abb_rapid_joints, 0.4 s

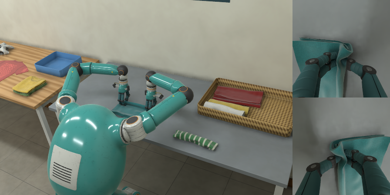R joints 121 58 -79 103 106 -89 -109, 475 -97 21, -14 1 -99, -99 0 14, 3, tips 0 -8 142, 12 13 144, -12 12 145. L joints 124 61 -83 104 -72 87 70, 476 112 21, -13 0 -99, 99 0 -13, 3, tips 0 7 141, 12 -13 144, -12 -13 145. Torso joints 330. Base. Camera -798 -915 1153, 69 46 -56, 50 -86 -10
T_ROB_R: MoveAbsJ [121.3,58.0,-79.0,102.8,106.4,-89.2,-108.6], vmax, fine, tool0;
T_ROB_R: g_MoveTo 3.5;
T_ROB_R: Set_thumb [0.0,-8.1,142.0];
T_ROB_R: Set_index [11.5,12.6,144.3];
T_ROB_R: Set_middle [-11.5,12.5,144.7];
T_ROB_L: MoveAbsJ [124.1,60.6,-83.3,103.9,-72.2,87.0,69.8], vmax, fine, tool0;
T_ROB_L: g_MoveTo 2.9;
T_ROB_L: Set_thumb [0.0,6.9,140.8];
T_ROB_L: Set_index [11.5,-12.9,144.3];
T_ROB_L: Set_middle [-11.5,-13.2,144.7];
Set_torso [330.4];
Set_base [0.0,0.0,0.0];

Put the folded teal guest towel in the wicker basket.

T_ROB_R: MoveAbsJ [121.4,58.1,-78.9,102.7,106.4,-89.5,-108.6], vmax, fine, tool0;
T_ROB_R: g_MoveTo 0.0;
T_ROB_R: Set_thumb [0.0,8.0,133.0];
T_ROB_R: Set_index [11.5,-2.7,138.3];
T_ROB_R: Set_middle [-11.5,-3.2,138.5];
T_ROB_L: MoveAbsJ [124.3,60.5,-83.2,103.8,-72.2,87.3,69.9], vmax, fine, tool0;
T_ROB_L: g_MoveTo 0.3;
T_ROB_L: Set_thumb [0.0,-7.3,133.7];
T_ROB_L: Set_index [11.5,2.2,138.4];
T_ROB_L: Set_middle [-11.5,2.5,138.8];
Set_base [0.2,0.0,0.0];
